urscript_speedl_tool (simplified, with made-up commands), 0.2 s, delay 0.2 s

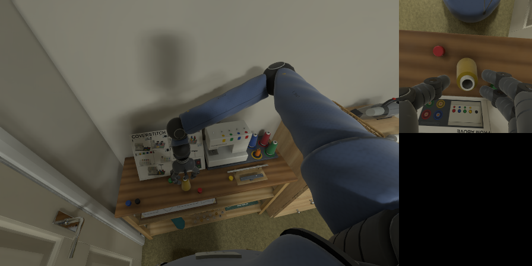R -79 765 404, 0 100 0, -98 0 -20, 52, tips 0 -38 176, 15 37 179, -15 36 178. Base. Camera 880, 0 71 70, 100 0 0

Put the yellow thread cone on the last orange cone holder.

speedl(in_tool([-0.003, -0.001, 0.043, 0.00, 0.00, 0.00]), a=5)
rq_move(167)
set_thumb([0.000, 0.000, 0.000])
set_index([0.000, 0.000, 0.000])
set_middle([0.000, 0.000, 0.000])
set_base([0.000, 0.000, 0.00])
